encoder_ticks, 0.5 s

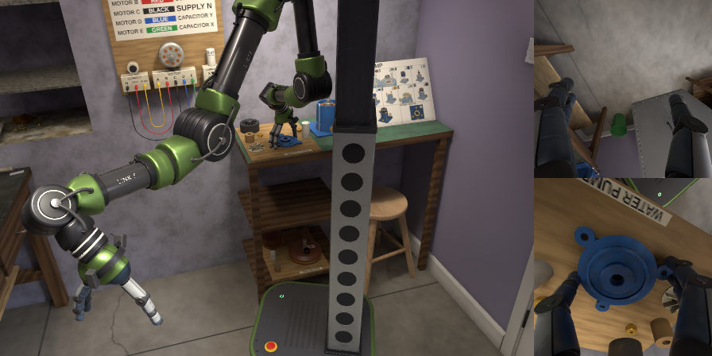R joints 54 -21 97 -41 -67 -95, 171 -455 34, 0 0 -100, 58 82 0, 117, tips 0 -68 146, 12 64 148, -12 69 146. L joints 60 33 62 -37 -112 -69, 298 723 209, 0 0 -100, -100 0 0, 126, tips 0 75 145, 12 -74 147, -12 -74 147. Torso joints 817. Base. Camera -110 1235 806, 19 -85 -49, -98 -19 -5
2661,1804,3157,1583,1280,964,117,0,-68,146,12,64,148,-12,69,146,2733,2420,2751,1626,771,1261,126,0,75,145,12,-74,147,-12,-74,147,817,0,0,2048

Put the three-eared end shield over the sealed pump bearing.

2757,1787,3381,1641,1177,750,102,0,-51,150,12,53,150,-12,50,150,2733,2420,2751,1626,771,1261,126,0,75,145,12,-74,147,-12,-74,147,817,0,0,2048
